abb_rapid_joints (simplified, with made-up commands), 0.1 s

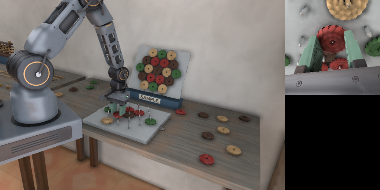R joints -5 35 124 0 20 -18, 422 30 64, 0 0 -100, -39 92 0, 38. Torso joints 556. Base. Camera -100 -742 524, 61 70 -37, 77 -64 6
MoveAbsJ [-4.9,35.4,124.0,-0.4,20.4,-17.8], v10, fine, tool0;
g_MoveTo 38.3;
Set_torso [555.9];
Set_base [0.0,0.0,0.0];

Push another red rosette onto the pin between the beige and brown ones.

MoveAbsJ [-4.9,37.9,123.3,-0.4,18.6,-17.7], v100, fine, tool0;
